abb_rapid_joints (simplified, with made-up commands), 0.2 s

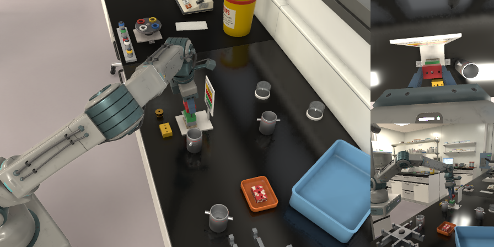R joints 31 57 61 78 -57 67 -120, 699 0 96, 16 -5 -99, -44 -90 -3, 45. Torso joints 499. Camera 96 -659 937, 46 52 -72, 74 -67 -1
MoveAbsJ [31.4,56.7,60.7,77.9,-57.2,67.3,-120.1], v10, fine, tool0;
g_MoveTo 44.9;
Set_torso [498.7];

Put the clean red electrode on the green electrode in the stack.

MoveAbsJ [31.4,57.0,60.5,78.1,-57.3,66.9,-120.0], v20, fine, tool0;
g_MoveTo 34.9;
